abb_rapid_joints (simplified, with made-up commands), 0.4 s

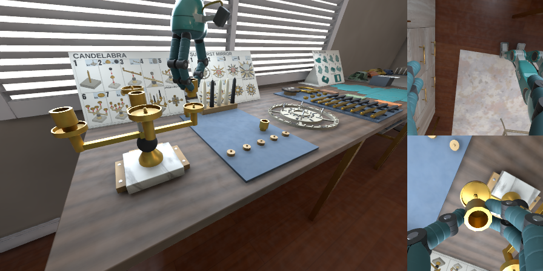R joints 81 62 -53 95 88 -99 -64, 504 -234 208, -1 2 -100, -41 91 2, 21, tips 0 -18 145, 12 20 147, -12 20 146. L joints 88 137 -54 120 -55 102 -77, 221 468 396, 0 0 -100, 0 -100 0, 126, tips 0 75 145, 12 -74 147, -12 -74 147. Torso joints 463. Base. Head -34 30. Camera 182 -51 276, 72 -48 -50, -56 -83 0
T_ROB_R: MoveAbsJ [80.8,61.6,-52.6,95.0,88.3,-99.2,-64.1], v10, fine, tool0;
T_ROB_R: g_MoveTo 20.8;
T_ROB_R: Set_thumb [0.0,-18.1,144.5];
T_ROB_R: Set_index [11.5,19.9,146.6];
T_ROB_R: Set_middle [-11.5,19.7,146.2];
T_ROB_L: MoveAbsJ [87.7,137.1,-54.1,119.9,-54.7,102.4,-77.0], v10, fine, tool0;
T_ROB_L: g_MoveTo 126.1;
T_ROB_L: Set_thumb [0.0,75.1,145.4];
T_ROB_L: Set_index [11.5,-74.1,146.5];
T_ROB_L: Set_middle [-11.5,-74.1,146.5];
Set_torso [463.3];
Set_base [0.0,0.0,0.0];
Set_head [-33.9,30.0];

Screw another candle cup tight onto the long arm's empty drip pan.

T_ROB_R: MoveAbsJ [79.3,61.6,-52.6,94.5,88.8,-98.4,-65.0], v40, fine, tool0;
T_ROB_R: g_MoveTo 5.8;
T_ROB_R: Set_thumb [0.0,11.3,128.9];
T_ROB_R: Set_index [11.5,-5.1,135.6];
T_ROB_R: Set_middle [-11.5,-4.3,136.2];
Set_base [0.0,-0.2,0.0];
